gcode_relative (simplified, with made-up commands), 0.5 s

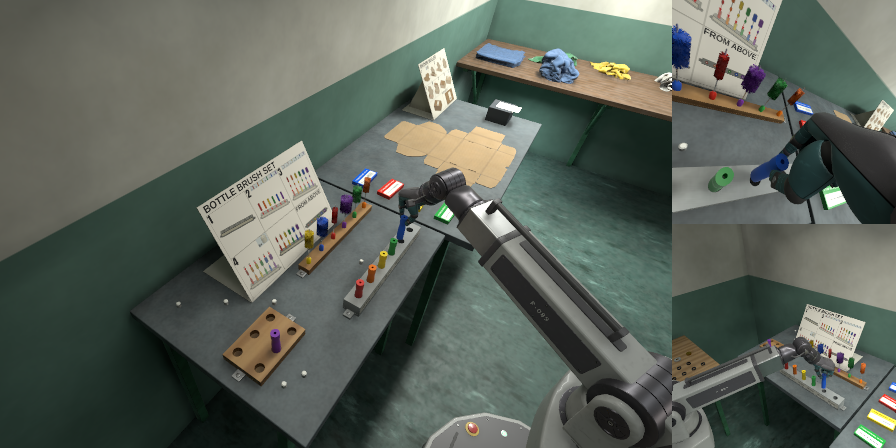R 644 -274 136, 0 0 -100, 84 -54 0, 1, tips 16 31 122, 16 61 122, 7 33 70, -8 29 64, -17 31 57. Base. Camera 353 583 874, 39 -64 -66, -82 -57 6

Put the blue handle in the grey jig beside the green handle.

G91 G1 X-3.2 Y-3.4 Z-2.3 A0.0 B0.0 C0.0 S0.0
M100 (thumb) -1.0 -9.7 3.9
M100 (index) -1.1 9.5 3.1
M100 (little) 0.1 -0.1 -0.3
